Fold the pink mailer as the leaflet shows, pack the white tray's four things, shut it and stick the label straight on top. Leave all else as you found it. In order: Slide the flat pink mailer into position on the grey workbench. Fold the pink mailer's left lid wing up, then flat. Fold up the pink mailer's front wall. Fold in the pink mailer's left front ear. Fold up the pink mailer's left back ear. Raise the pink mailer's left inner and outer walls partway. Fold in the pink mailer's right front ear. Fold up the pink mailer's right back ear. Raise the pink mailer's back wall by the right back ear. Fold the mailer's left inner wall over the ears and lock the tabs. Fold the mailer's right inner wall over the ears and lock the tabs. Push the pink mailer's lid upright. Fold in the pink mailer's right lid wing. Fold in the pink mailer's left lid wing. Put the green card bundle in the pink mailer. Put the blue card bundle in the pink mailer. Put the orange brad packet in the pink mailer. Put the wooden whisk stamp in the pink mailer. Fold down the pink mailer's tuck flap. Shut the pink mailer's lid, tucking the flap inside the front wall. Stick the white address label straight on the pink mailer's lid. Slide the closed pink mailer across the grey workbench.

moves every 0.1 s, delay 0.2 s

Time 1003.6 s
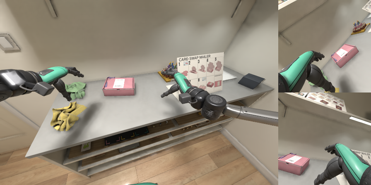C541 R530568344449564558507436576096t515488623i521606624m504606625r487606622l473601604e625536255 L430564332506591541486542410096t515512623i521394624m504394625r488393622l472395602e372543223 E494533

done
